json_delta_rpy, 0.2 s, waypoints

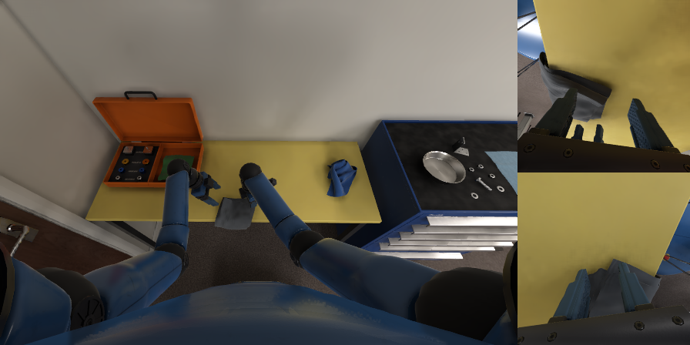R 503 32 32, 1 1 -100, -93 -38 -2, 40. L 515 185 57, 0 -43 -90, 100 -1 0, 70. Base. Head 0 57. Camera 100 0 887, 54 0 -84, 0 -100 0

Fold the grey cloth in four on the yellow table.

{"right": {"position": {"x": -3.9, "y": -2.6, "z": -7.9}, "rotation": {"roll": -0.8, "pitch": 1.0, "yaw": 2.3}}, "left": {"position": {"x": 0.2, "y": 0.6, "z": 0.5}, "rotation": {"roll": 0.1, "pitch": -0.3, "yaw": 0.2}}}
